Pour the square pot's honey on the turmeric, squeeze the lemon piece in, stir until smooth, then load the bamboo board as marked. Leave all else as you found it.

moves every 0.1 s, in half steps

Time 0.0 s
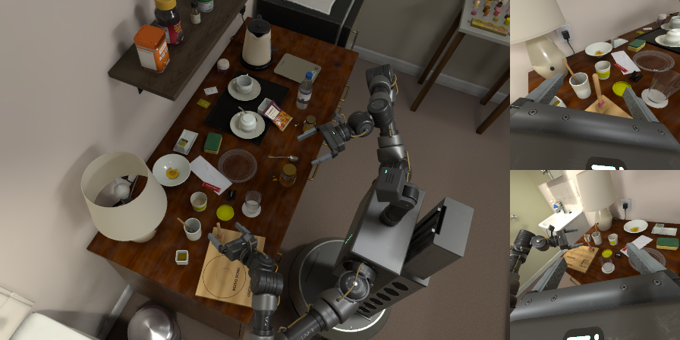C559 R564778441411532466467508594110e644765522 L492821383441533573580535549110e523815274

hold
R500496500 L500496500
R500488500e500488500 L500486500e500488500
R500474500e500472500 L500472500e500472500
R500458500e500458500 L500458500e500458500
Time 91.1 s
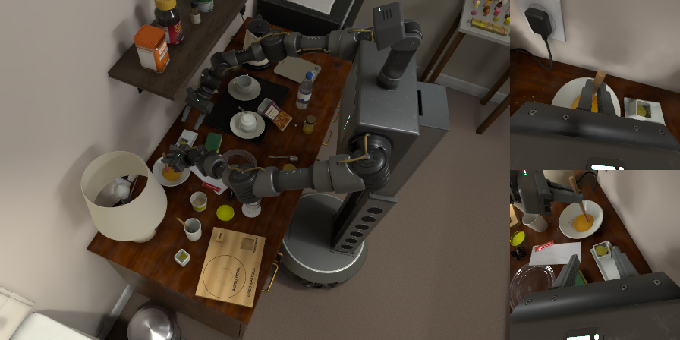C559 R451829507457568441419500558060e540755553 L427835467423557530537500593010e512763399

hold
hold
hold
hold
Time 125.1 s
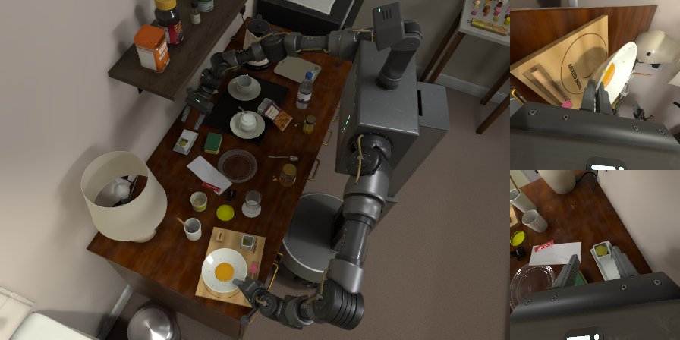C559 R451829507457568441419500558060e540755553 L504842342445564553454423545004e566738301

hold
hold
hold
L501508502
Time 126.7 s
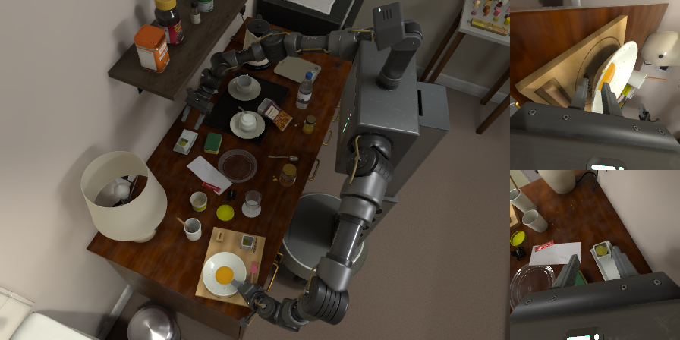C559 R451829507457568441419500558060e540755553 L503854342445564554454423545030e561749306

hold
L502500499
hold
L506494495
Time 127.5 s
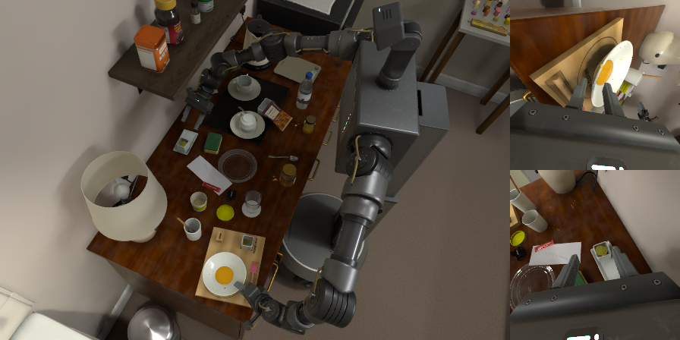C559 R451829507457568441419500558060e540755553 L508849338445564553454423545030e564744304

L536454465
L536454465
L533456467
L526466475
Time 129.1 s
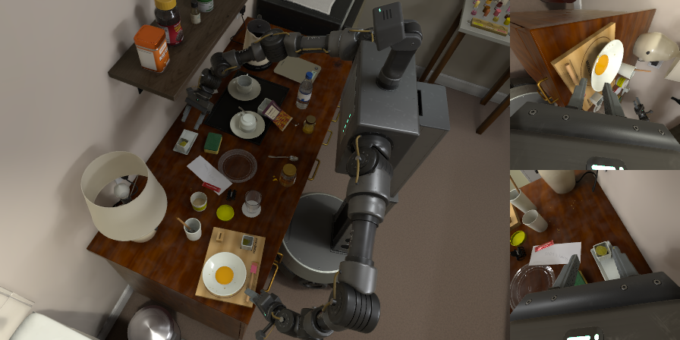C559 R451829507457568441419500558060e540755553 L516838330445564553454423545030e574733298

hold
hold
hold
hold
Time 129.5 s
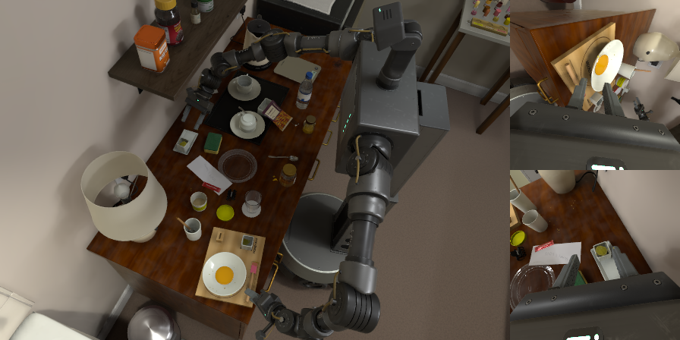C559 R451829507457568441419500558060e540755553 L516838330445564553454423545030e574733298

done
